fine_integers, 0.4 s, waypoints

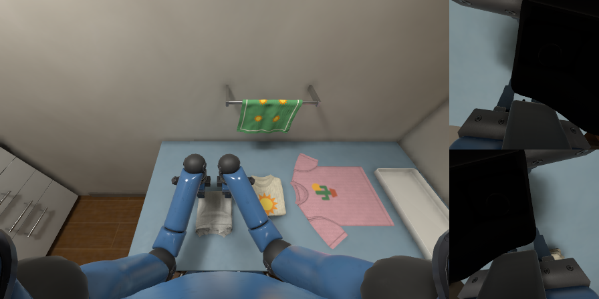R 446 -15 58, 1 0 -100, 100 0 1, 36. L 447 104 58, 1 0 -100, -100 1 -1, 36. Base. Head 0 52. Camera 107 0 791, 62 0 -78, 0 -100 0
44642,-1522,5775,22188,22082,118,3561,44687,10356,5750,-22083,22202,-135,3609,0,0,0,7,9012

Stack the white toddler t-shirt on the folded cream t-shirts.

45337,-1546,5010,22222,22131,47,3561,45417,10356,4925,-22144,22256,6,3609,-5,-1,-1,7,9037
